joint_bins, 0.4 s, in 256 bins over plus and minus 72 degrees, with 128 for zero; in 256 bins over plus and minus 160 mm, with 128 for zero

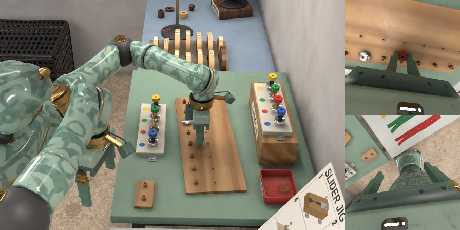R joints 147 8 -86 107 164 -106 133, 348 32 231, 0 0 -100, 0 -100 0, 110. L joints -50 94 70 108 128 -111 76, 457 471 40, -1 0 -100, 31 -95 0, 23. Torso joints 158. Base. Camera 746 -656 1014, -25 75 -61, 95 32 1

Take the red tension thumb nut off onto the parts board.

128 128 128 128 128 128 128 255 127 128 126 128 125 132 126 23 128 128 128 128
